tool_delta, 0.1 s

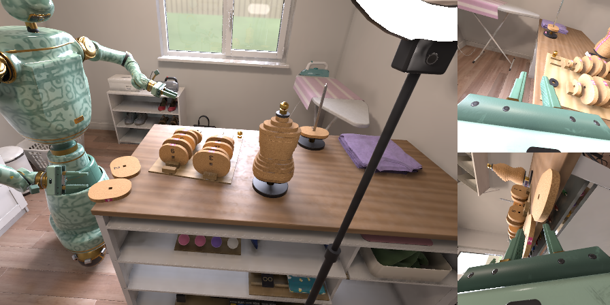R -545 616 730, 97 12 20, 0 87 -50, 37. L -298 468 1346, 94 34 -6, -6 -1 -100, 29. Base. Camera 1443, 2 53 85, 100 -5 0

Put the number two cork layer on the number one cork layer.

R518516490506495517503 L500500500 B500500500
